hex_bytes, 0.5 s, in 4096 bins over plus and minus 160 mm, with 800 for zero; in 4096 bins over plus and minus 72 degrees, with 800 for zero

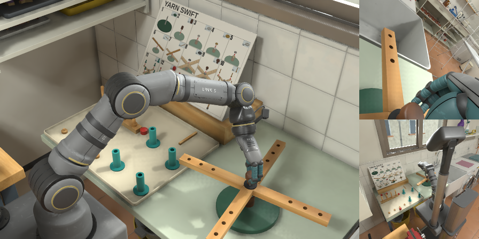R 191 853 867, 1 100 0, 23 0 -97, 27, tips 14 19 104, 18 59 106, 3 58 105. Base. Camera 991, 0 61 79, 100 0 0

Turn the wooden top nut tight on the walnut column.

8007FC7F97FF80346D82880477B8017FA89A8027FE884803800800800
